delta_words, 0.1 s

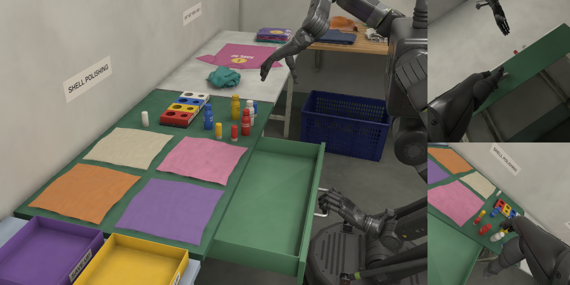R 228 534 1378, 0 100 0, -95 0 30, 96, tips 15 -12 123, 21 106 124, 4 106 125, -13 107 122, -28 104 102. L 362 889 1079, -73 51 45, 44 86 -27, 0, tips 64 -96 79, 23 -80 105, 4 -84 111, -13 -79 105, -32 -69 91. Base. Camera 1553, -1 50 87, 100 1 0

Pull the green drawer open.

R right 0 tipaway 0 L right 4 up 2 near 1 ccw 1 tipleft 1t500500500i500501500m500499501l501503498 B500500500
